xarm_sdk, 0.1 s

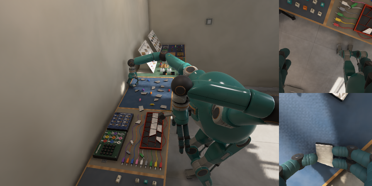R 520 -569 6, 1 0 -100, 91 42 1, 23, tips 0 -22 129, 12 19 130, -12 19 130. L 368 378 266, 0 0 -100, 0 -100 0, 126, tips 0 75 145, 12 -74 147, -12 -74 147. Base. Camera 535 865 786, -4 -85 -52, -99 9 -8
right.set_servo_cartesian([520.3, -569.1, 6.2, 179.6, 0.0, 114.8])
right.set_gripper_position(156)
right.move_thumb(0.0, -21.6, 129.3)
right.move_index(11.5, 18.7, 130.3)
right.move_middle(-11.5, 18.7, 130.4)
left.set_servo_cartesian([368.2, 378.1, 265.7, 180.0, 0.0, 0.0])
left.set_gripper_position(850)
left.move_thumb(0.0, 75.1, 145.4)
left.move_index(11.5, -74.1, 146.5)
left.move_middle(-11.5, -74.1, 146.5)
base.move(0.0, 0.0, 0.0)

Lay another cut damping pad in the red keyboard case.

right.set_servo_cartesian([518.8, -562.7, 18.2, 179.6, 0.0, 113.8])
right.set_gripper_position(58)
right.move_thumb(0.0, -18.7, 128.0)
right.move_index(11.5, 17.4, 129.6)
right.move_middle(-11.5, 15.9, 130.0)
left.set_servo_cartesian([368.2, 378.0, 265.7, 180.0, 0.0, 0.0])
